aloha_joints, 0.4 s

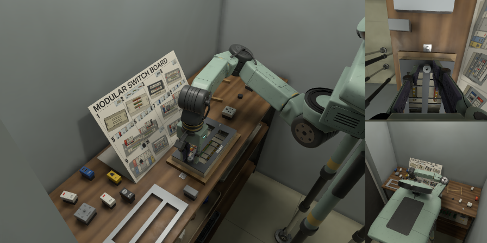R joints 22 101 -74 120 -73 98 9, 530 256 868, 0 0 -100, 100 5 0, 31. Torso joints 561. Base. Camera 235 741 1566, 41 -60 -69, -82 -57 1
[0.377, 1.755, -1.299, 2.097, -1.271, 1.709, 0.150, 0.26, 0.561, 0.000, 0.000, 0.000]

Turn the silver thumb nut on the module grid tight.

[0.380, 1.756, -1.297, 2.100, -1.271, 1.709, -0.720, 0.26, 0.560, 0.000, 0.000, 0.000]
